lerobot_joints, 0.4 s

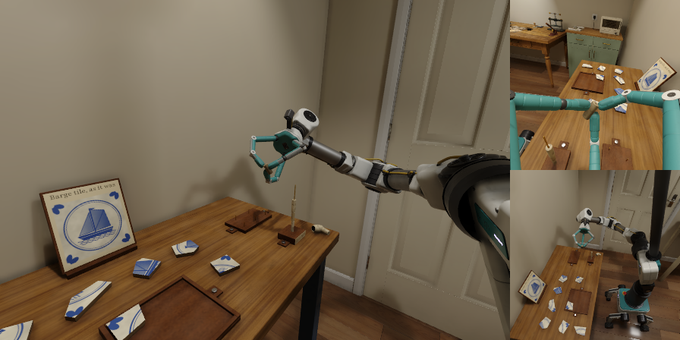R joints 78 61 -41 109 -48 67 -117, 540 -62 170, 0 93 -38, 92 -15 -36, 12, tips 0 -14 167, 10 6 167, -10 5 167. Torso joints 122. Camera 281 399 313, 50 -83 -24, -85 -52 3
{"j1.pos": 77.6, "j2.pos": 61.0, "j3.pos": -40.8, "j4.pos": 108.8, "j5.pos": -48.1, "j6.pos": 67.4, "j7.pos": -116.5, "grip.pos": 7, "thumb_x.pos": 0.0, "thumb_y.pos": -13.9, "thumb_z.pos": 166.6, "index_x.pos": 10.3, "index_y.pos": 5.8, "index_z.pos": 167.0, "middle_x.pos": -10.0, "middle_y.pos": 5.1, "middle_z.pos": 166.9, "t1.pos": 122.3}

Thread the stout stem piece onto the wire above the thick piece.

{"j1.pos": 46.6, "j2.pos": 61.4, "j3.pos": -17.8, "j4.pos": 117.5, "j5.pos": -35.6, "j6.pos": 59.2, "j7.pos": -154.5, "grip.pos": 0, "thumb_x.pos": 0.0, "thumb_y.pos": -9.1, "thumb_z.pos": 163.9, "index_x.pos": 7.9, "index_y.pos": 1.4, "index_z.pos": 165.0, "middle_x.pos": -9.3, "middle_y.pos": 2.6, "middle_z.pos": 165.9, "t1.pos": 122.3}
